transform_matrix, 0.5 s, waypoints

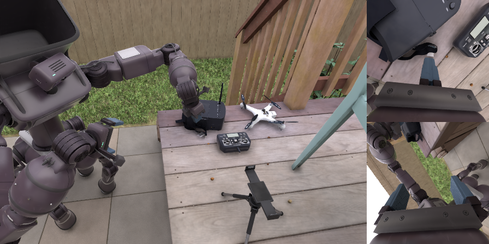R 666 -7 984, -22 83 -52, 0 -53 -85, 93. L 757 379 863, 17 30 -94, 95 -32 7, 0. Camera 1159 -308 1483, -44 64 -63, 81 59 2
right matrix: 0.976 0.002 -0.216 0.666 0.185 -0.531 0.827 -0.007 -0.113 -0.848 -0.519 0.984; gripper: 0.093
left matrix: 0.278 0.946 0.168 0.757 0.901 -0.318 0.296 0.379 0.334 0.069 -0.940 0.863; gripper: 0.000

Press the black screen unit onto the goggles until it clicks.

right matrix: 0.976 0.002 -0.216 0.665 0.184 -0.531 0.827 -0.007 -0.113 -0.848 -0.519 0.984
left matrix: -0.252 0.968 0.023 0.770 0.964 0.248 0.098 0.457 0.089 0.047 -0.995 0.896
